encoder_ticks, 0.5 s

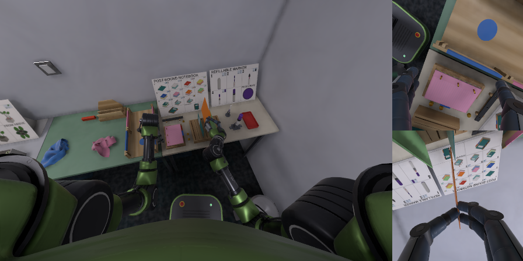R joints -31 -13 117 -65 -60 -22, 565 -69 1022, 94 30 -15, -27 94 19, 0, tips 0 -5 144, 12 7 146, -12 7 146. L joints 3 4 109 -21 -78 -150, 532 279 901, 0 0 -100, 82 57 0, 126, tips 0 75 145, 12 -74 147, -12 -74 147. Torso joints 657. Base. Head 2 58. Camera 101 2 1648, 52 1 -85, 3 -100 0
1697,1903,3375,1311,1367,1792,0,0,-5,144,12,7,146,-12,7,146,2077,2090,3289,1813,1160,346,126,0,75,145,12,-74,147,-12,-74,147,657,0,0,2048,2065,2711

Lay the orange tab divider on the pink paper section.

1602,1921,3321,1519,1382,2054,0,0,23,125,12,-17,132,-12,-17,132,2077,2090,3289,1813,1160,346,126,0,75,145,12,-74,147,-12,-74,147,657,0,0,2048,2065,2711
